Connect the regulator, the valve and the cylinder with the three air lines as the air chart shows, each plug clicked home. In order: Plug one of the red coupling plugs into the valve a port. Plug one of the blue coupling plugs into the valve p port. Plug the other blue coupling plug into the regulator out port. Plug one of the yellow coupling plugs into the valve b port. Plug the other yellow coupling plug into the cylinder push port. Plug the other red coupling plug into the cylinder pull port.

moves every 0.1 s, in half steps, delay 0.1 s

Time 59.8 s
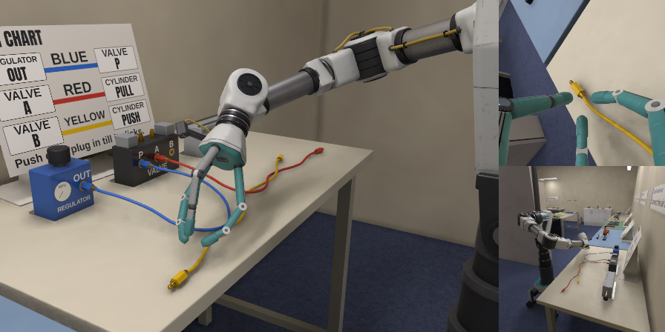C518 R479587419474564428521577560027t500480700i517510700m483510699e568527525

hold
hold
R495508479500504500500t500501500i499499500
R492518460500508500500t500508498i490494497m510494497
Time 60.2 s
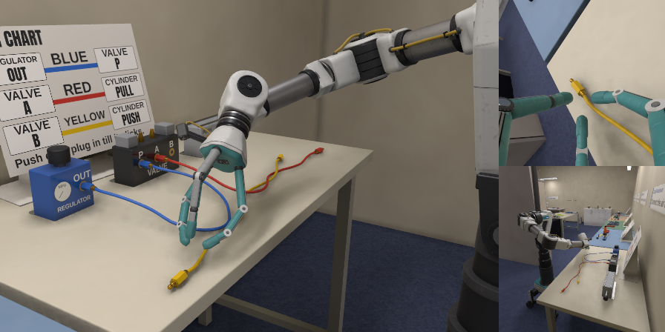C518 R479588419475564428521577561027t500480700i517510700m483510699e567527525

R487530444500510500500t500502500i498499500m501499500
R485534443501510498500t500505499i493496498m506496499
R487536454501508498500t500498501i503502501m497501502
R490532470
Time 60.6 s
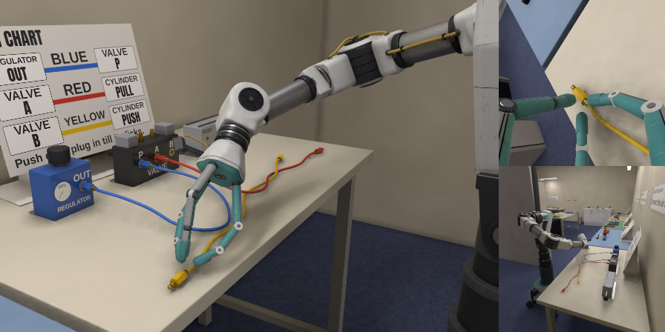C518 R476593410471564429524577559014t500486699i511506698m488507699e562529520

R495524485
Rm499501500
hold
Ri501501501
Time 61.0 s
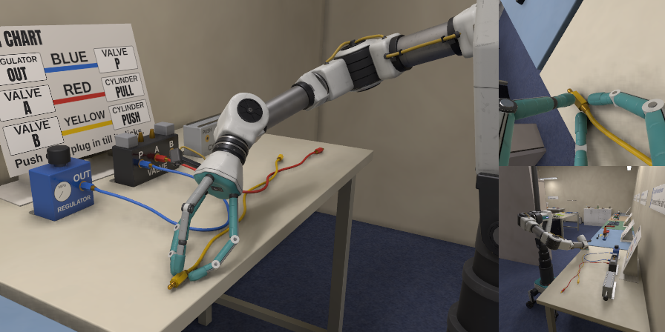C518 R475596409470564429525577559019t500484699i514507699m486507699e562531518

hold
Rm499503500
Ri502502501
Ri487493497m514493497
Ri480490492m520490492
hold
Ri484495493m515496493
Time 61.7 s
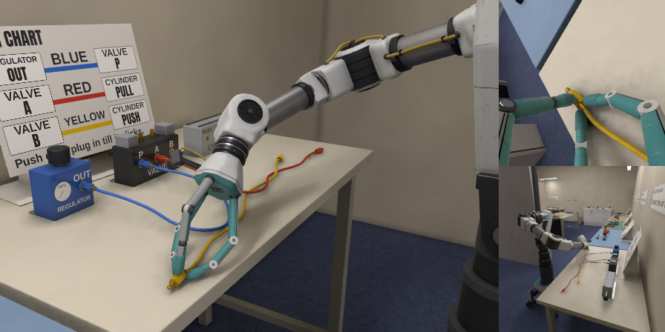C518 R476596409470564429525577559011t500483700i509502698m491503698e562531518

Ri484498494m515498494
R501498498i485499494m515499494
hold
hold
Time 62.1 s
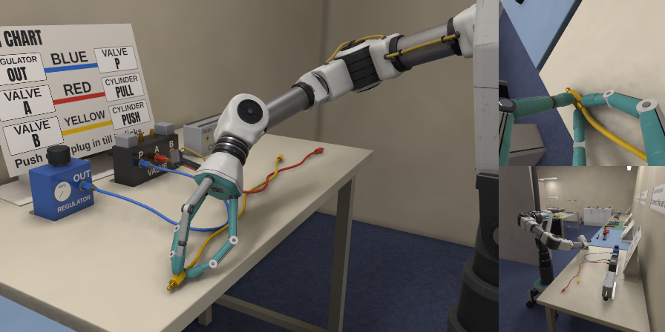C518 R475596409470564429525577559011t500482700i509501697m491501697e562531518

Rm515498495
hold
hold
Ri479492491m521492491
hold
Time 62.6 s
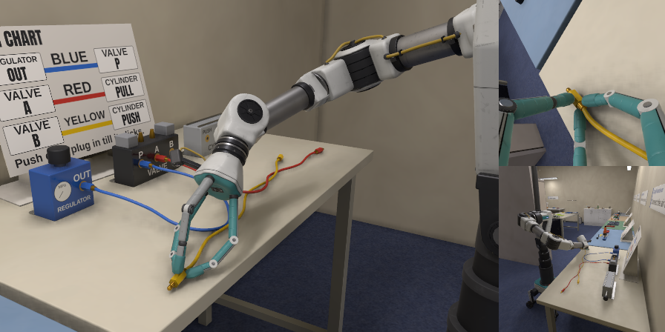C518 R476596409470564429525577559011t500483700i509502697m491502697e562531518

Ri479493491
Rt500502499i479496491m521495491
Rt500503499m521496491
hold
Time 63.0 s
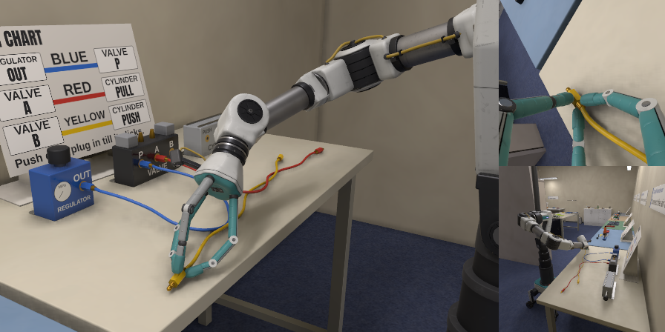C518 R476596409470564429525577559011t500481700i509500697m492500696e562531518

hold
hold
hold
R499478504
R496458511502502501500e501468515
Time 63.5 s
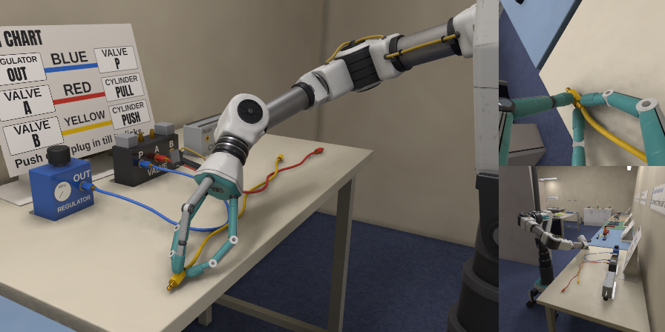C518 R476596409471564429525577559011t500482700i509500696m492500696e562531519

R491448522502512501500e501446524
R491456529505522498500
R490468531506534496500
R491478529508542495500
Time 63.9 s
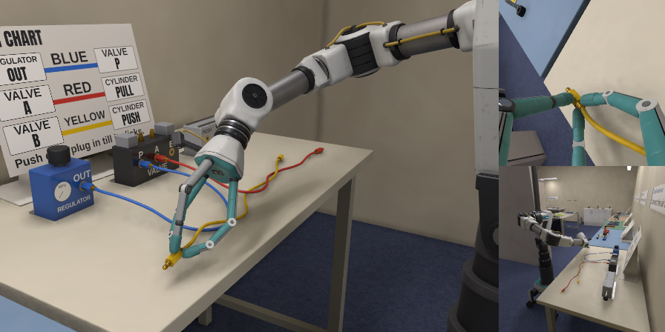C518 R474589413465565433530576558011t500482700i509500696m492500696e561523522

R491482529508546495500
R489484528508546495500
R490486532507542494500e460338455
R490488532507540492500e474394462
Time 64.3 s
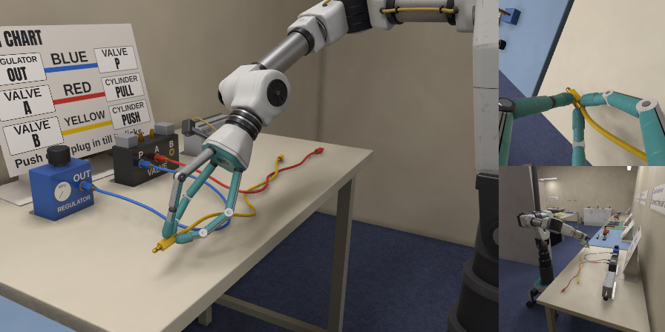C518 R471587419451569446546572552011t500482700i509500696m492500696e556499521

R488490536507540492500e494458487
R486488542509544493500e506500507
R482486547508548495500e504512506
R479486550510550495500
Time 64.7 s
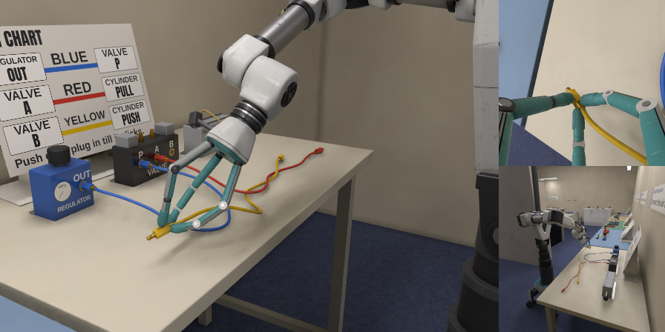C518 R469585427444573461560568542011t500482700i509500696m492500696e554487517

R479488548507548498500
R479490548505548504500
R481490549503548510500
R481492549501548513500e502536507
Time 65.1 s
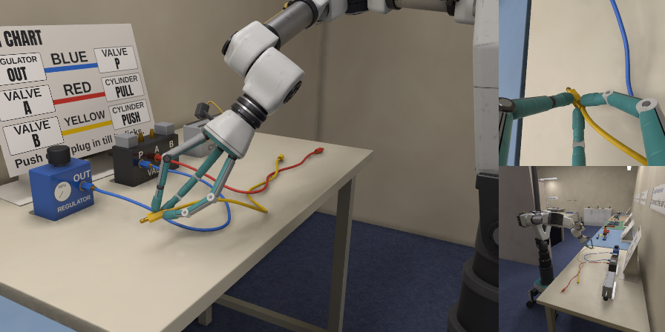C518 R465584437436574480569567526011t500482700i509500696m492500696e554489518

R479490548499548513500e496532499
R479494550499548513500e490520492
R479492550499548513500e487514489
R482494553501546513500e486518486
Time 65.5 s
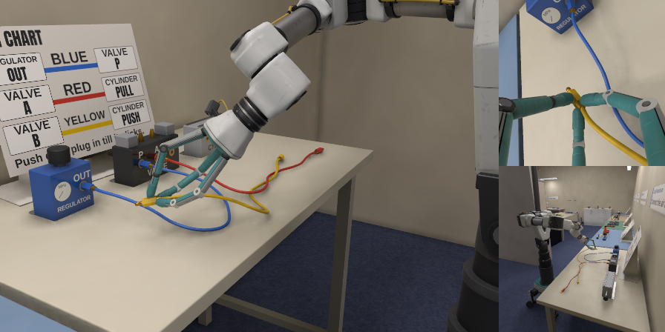C518 R460582447428569499569572507011t500482700i509500696m492500696e554495518

R482494553501546513500e486522486
R484494558501548513500e486526486
R486494559499548513500e488526487
R490496558499548513500e487528484
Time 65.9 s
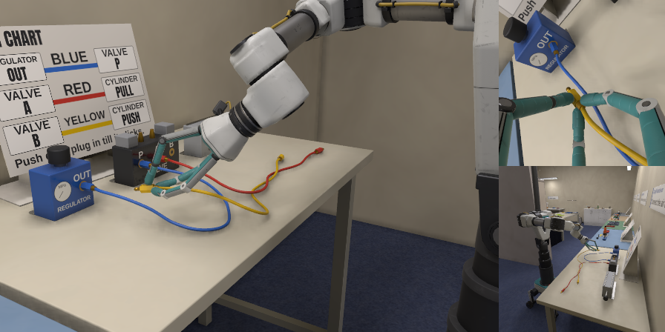C518 R457581458425564519563577489011t500482700i509500696m492500696e552498516

R494496566499544513500e493522491
R500496579502538511500
R508496597503528510500
R520496615503518508500
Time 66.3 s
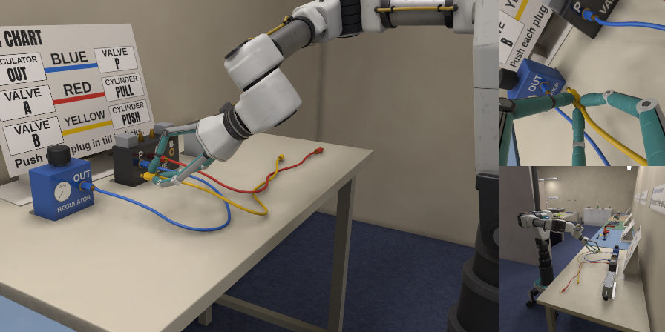C518 R456580471428559536553581474011t500482700i509500696m492500696e550501515

R531498625503510508500e572492570
R538498630504506506500e583488575
R542500630504506506500e586484572
R542504630504506506500e588490566
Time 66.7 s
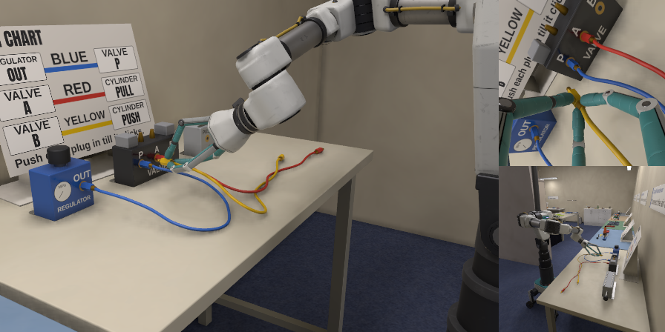C518 R461580492428555542548583472011t500482700i509500696m492500696e560501525

R538510630504506506500e587496559
R529520627e581500550
R516526615e569506539
R503532593e546512524
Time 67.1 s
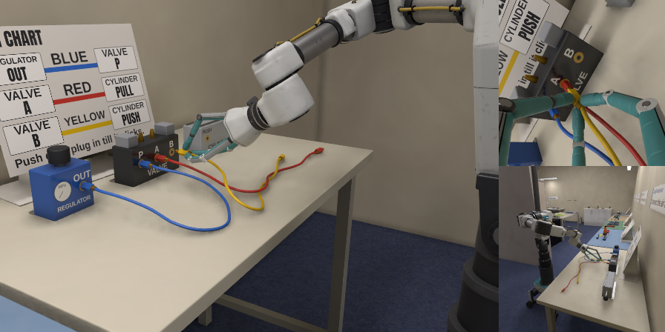C518 R467582515428552545544585472011t500482700i509500696m492500696e575500535

R495530564e528514515
R493518534e514508508
Re504506501
hold
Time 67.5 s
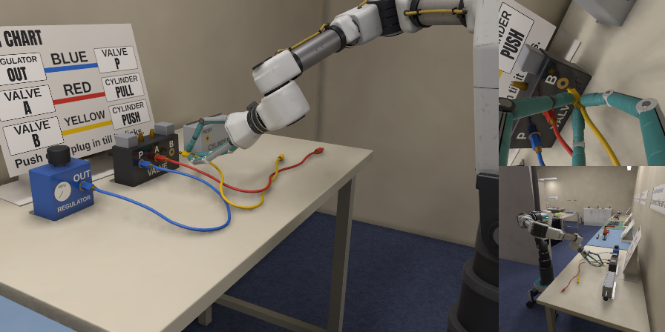C518 R466587526428552545544585472011t500482700i509500696m492500696e580501538

R501498496
hold
hold
R498498499501498503500
R494500500502496505500
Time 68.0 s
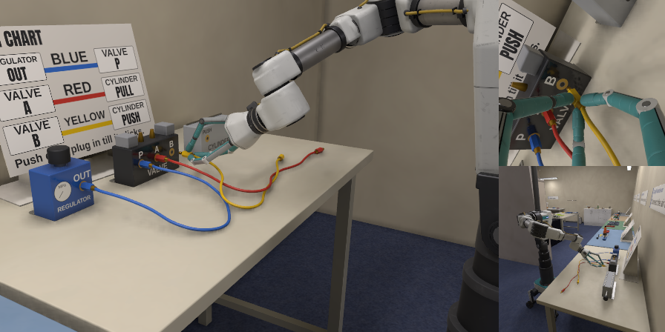C518 R466587526428552545544585472011t500482700i509500696m492500696e581501538

R486508482502492507500e475474488
R482514469500490506500e410404444
R487504495503492508500e369338400
R491490524505498504500e393354405
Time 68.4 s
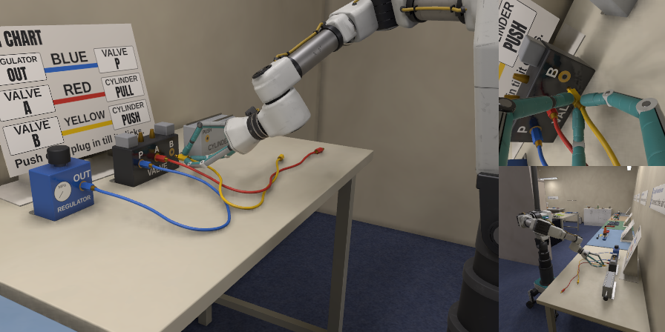C518 R464589523424549542542587474011t500482700i509500696m492500696e576498536

R491484541e445416442
R486488531e489480485
R482494519e506508507
R480490512e507518509
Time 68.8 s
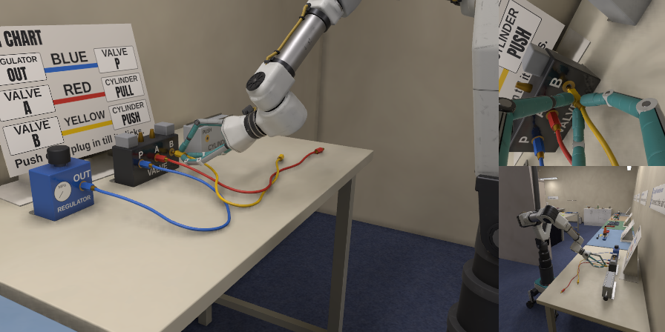C518 R462588528423547543541588476011t500482700i509500696m492500696e563480524

R480490507e505518508
R479494509e505518508
R484492509502500501500e506506507
Rt500501500m521494491
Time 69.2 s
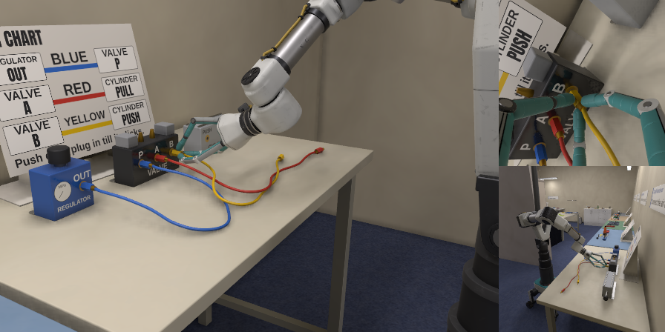C518 R460587529423548543542588476010t500483699i508501696m491501696e564481526

Ri480494492
hold
hold
R486494508
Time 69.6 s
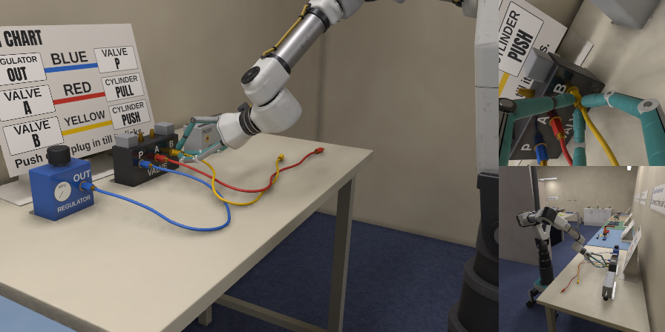C518 R460587529423548543542588476010t500483699i508501696m491501696e565482526

R482492513e509512510
R477488515e512518513
R474488518e515524517
R472486517e512522513
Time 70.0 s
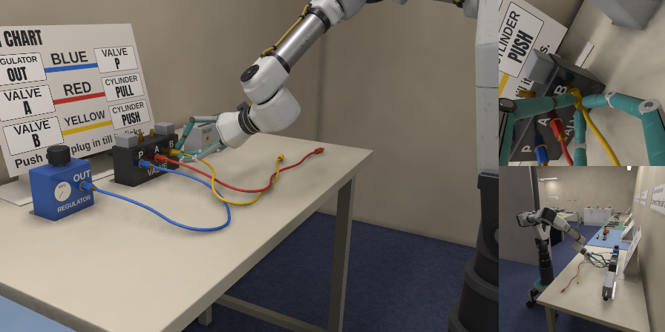C518 R459586530423548543542588476010t500484699i508503696m491503696e566483527

R472490517e507522509
R475486516
R478490513
R489496506e511518511
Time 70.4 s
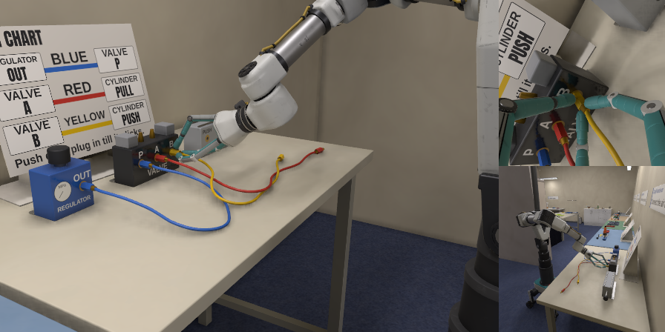C518 R458586531424549542542587476012t500484699i508506695m491506696e567485529

R500502500e514526514
R506504496
R509504493
R507500492
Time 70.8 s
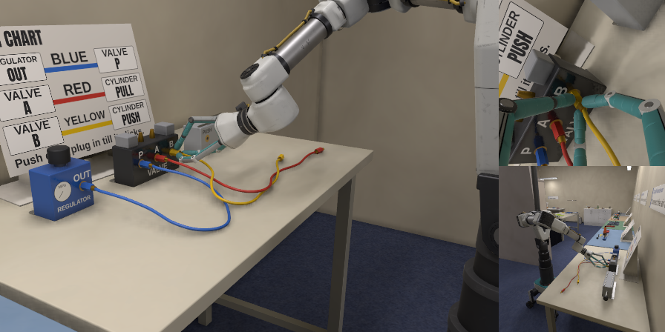C518 R459587530423548543542588476010t500483699i508502695m491502695e569487530

hold
hold
Ri480496492
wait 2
Rt500497500i511512504m490511504
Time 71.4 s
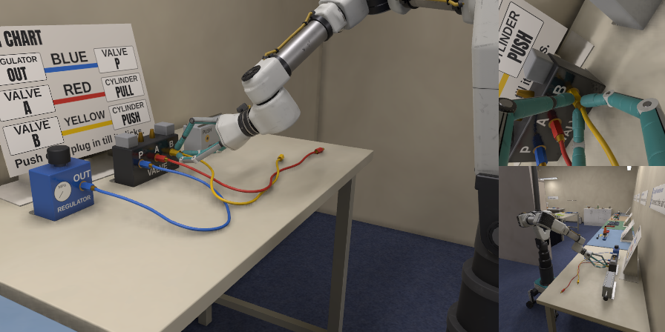C518 R459587530423547543541588476010t500483700i508500696m491500696e570488531

Ri513514505m488513505
Rt500497500i514514505m487514505
Rt500499500i504503501m496503501
R507492492t500501500i498497499m502498499
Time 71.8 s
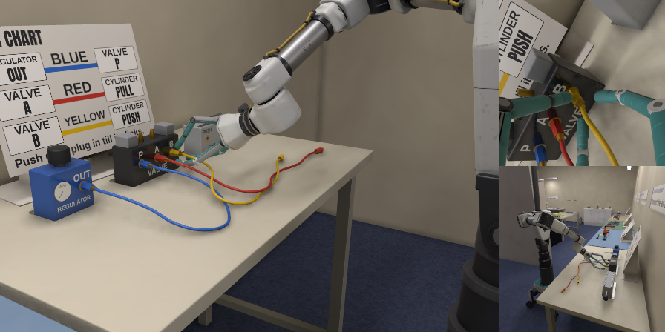C518 R459587530423547543541588476035t500479700i521514701m479514701e570488531

R523482485t500501500i496496499
R545462477m502498499e527470513
R569442475e543452516
R576440480500508500500
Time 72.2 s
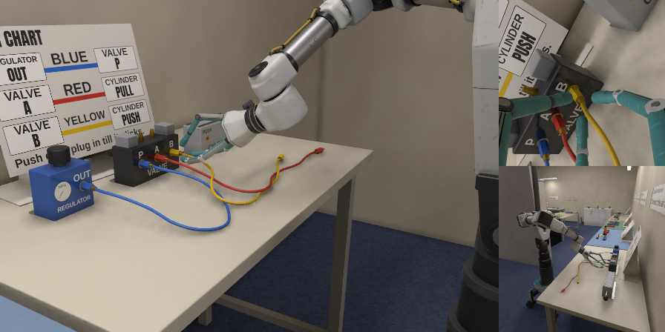C518 R465582527423547543541588476028t500480700i517510700m482511699e574484533

R568454490498520499500
R552474499496532499500
R538486502494542498500e477504487
R531492503494548498500e464506482
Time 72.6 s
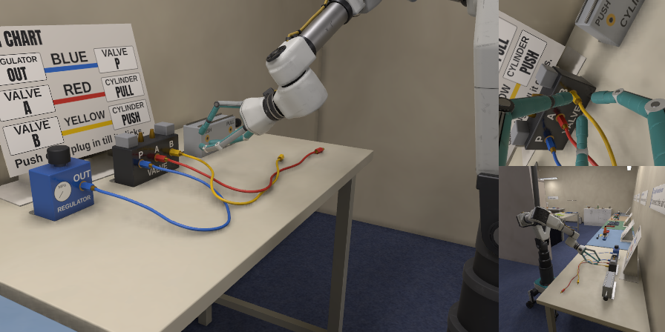C518 R475577527429548551538588471027t500480700i517510700m482510699e577480534

R531492503493550495500e461510479
R533494504493550495500e462514477
R533494508493550495500e470516484
R534494511494550498500e472518485
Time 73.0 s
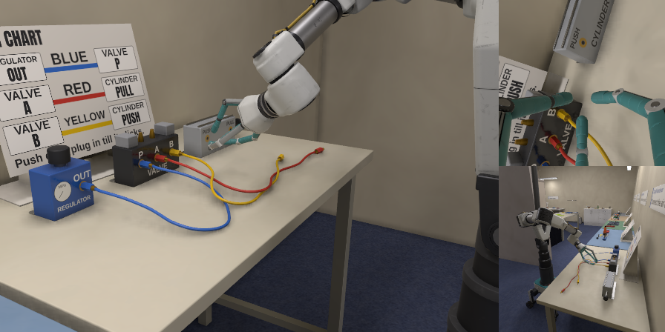C518 R482576529446552566530585457027t500480700i517510700m482510699e571482530

R538498512494550498500e473524486
R537498514494550498500e477520487
R537498514494550498500
R534498513493550497500
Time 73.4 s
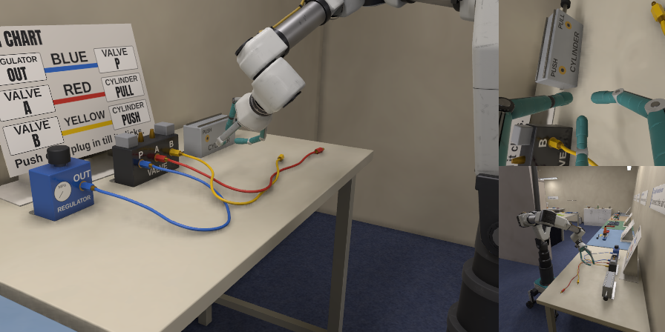C518 R489576533468555577517583447027t500480700i517510700m482510699e566485528

R532502512493550495500
R529502513493550495500
R529502513495548496500
R527502513494548498500
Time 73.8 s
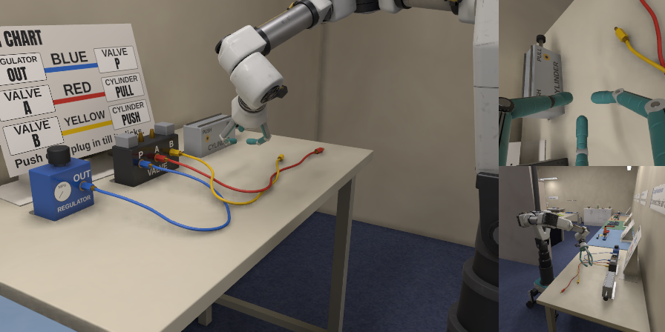C518 R497577536495559580501580441027t500480700i517510700m482510699e562490525

R528504515494550498500e485524490
R543516521494546498500e488508491
R569530533494538498500e513504511
R584544539496530499500e532512527
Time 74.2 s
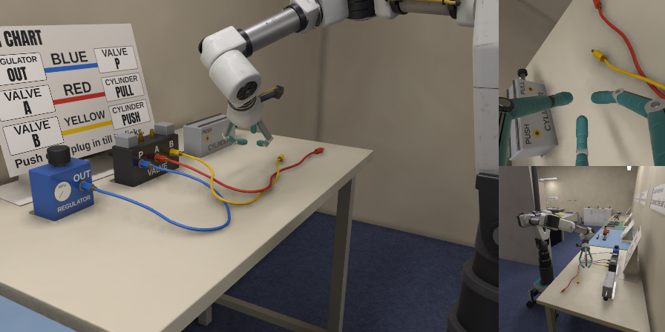C518 R503579538514562577487579440027t500480700i517510700m482510699e560492524

R582550538496524499500e535526531
R559542525498518499500
R530526511
R512508502
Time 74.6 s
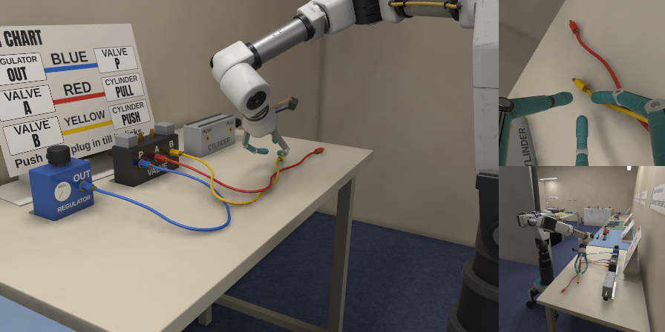C518 R517587544525563573479578440027t500480700i517510700m482510699e565495528

R503500499500502500500
hold
hold
R508506514500494500500t500503500i497498500m502499500
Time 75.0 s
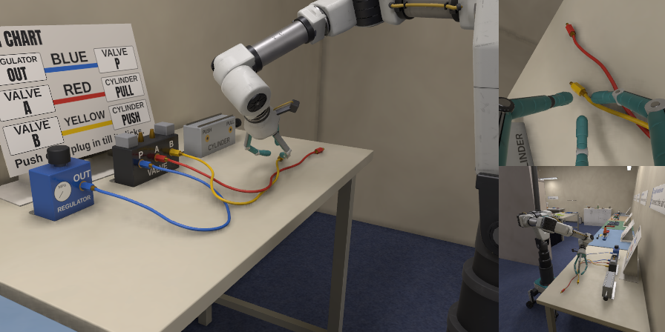C518 R517588545526563573479578441027t500480700i517510700m482510699e565496528

R516516530500486500500t500504499i495497498m504498499
R523526545500482500500t500513496i484490494m515491495
R525532546500482500500t500501500i499499500m500499500
R518534537t500506499i493496498m507496498
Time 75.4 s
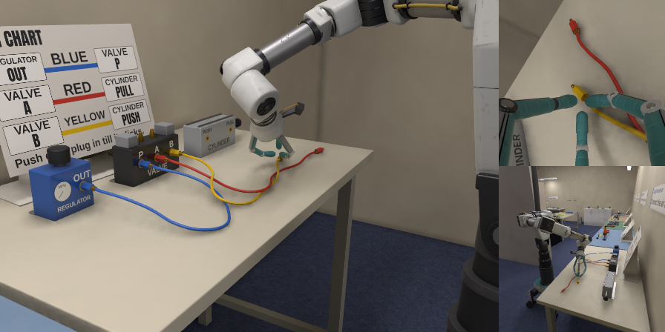C518 R519591550521563575483578439006t500490697i507504696m492505696e569496531

R510532523t500494502i508505503m494504503
R505520510500498500500
hold
hold
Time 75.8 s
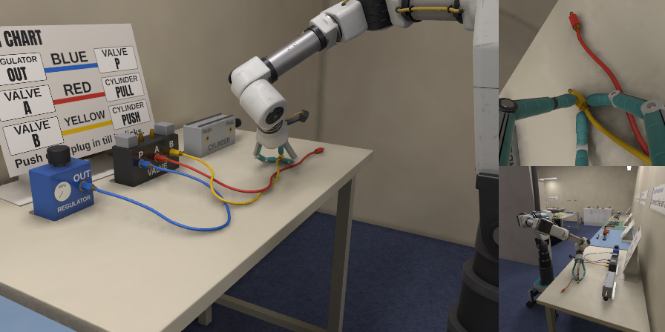C518 R521596554518563575485578439017t500484699i513507699m487507699e572498533

R501500498m498502501
Ri502502501m498502501
Ri503502501m497502501
Ri480489491m520489491
hold
Ri483491493m517491493
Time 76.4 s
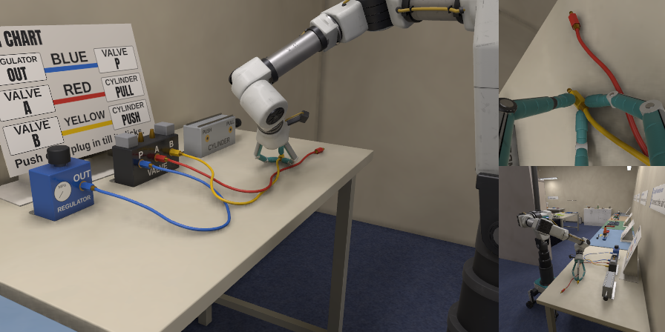C518 R521596554518563575485577438011t500483699i509503697m491503697e572498533

Rt500503500i484497495m516497495
hold
Rt500504499
Rt500502499i484497494
